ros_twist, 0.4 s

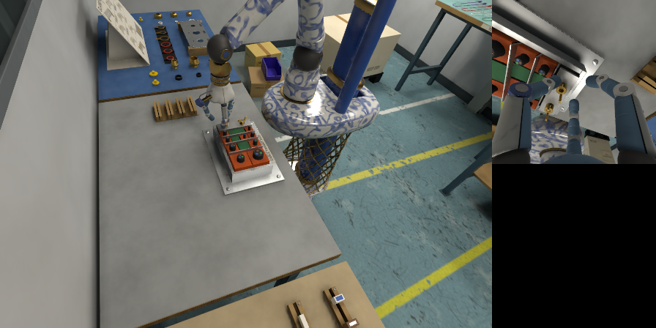R 449 136 93, 0 0 -100, 0 -100 0, 44, tips 0 -31 147, 26 14 146, -25 15 146. Base. Camera 646 827 705, -27 -59 -77, -94 34 7

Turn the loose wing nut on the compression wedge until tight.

twist: {linear: {x: -0.035, y: -0.074, z: -0.001}, angular: {x: 0.00, y: 0.00, z: 0.00}}
gripper: {position: 0.043}
thumb: {thumb_x: 0.000, thumb_y: 0.003, thumb_z: -0.001}
index: {index_x: 0.000, index_y: 0.000, index_z: 0.000}
middle: {middle_x: 0.000, middle_y: 0.000, middle_z: 0.000}
cmd_vel: {linear: {x: 0.000, y: 0.000}, angular: {z: 0.000}}
